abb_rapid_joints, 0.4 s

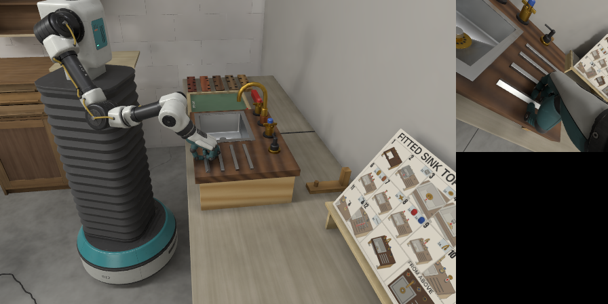R joints 29 16 82 27 -77 -20, 581 -306 146, 0 0 -100, 95 32 0, 3, tips 18 34 106, 19 59 108, 6 44 68, -10 41 61, -21 40 55. Torso joints 444. Base. Camera 837 -1220 786, -16 83 -54, 98 20 1
MoveAbsJ [29.2,15.6,81.8,27.3,-76.7,-20.3], vmax, fine, tool0;
g_MoveTo 2.8;
Set_thumb [17.8,33.8,105.7];
Set_index [18.7,59.1,107.7];
Set_middle [6.4,44.0,68.3];
Set_ring [-9.7,40.9,60.8];
Set_little [-21.5,40.3,55.1];
Set_torso [444.4];
Set_base [0.0,0.0,0.0];

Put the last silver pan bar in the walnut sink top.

MoveAbsJ [31.4,15.0,81.2,25.3,-81.3,-19.9], vmax, fine, tool0;
g_MoveTo 0.0;
Set_thumb [18.2,38.3,103.8];
Set_index [19.2,53.2,105.1];
Set_middle [6.4,44.0,66.3];
Set_ring [-9.7,41.9,58.8];
Set_little [-21.5,40.3,53.6];
Set_base [-0.1,0.2,0.0];
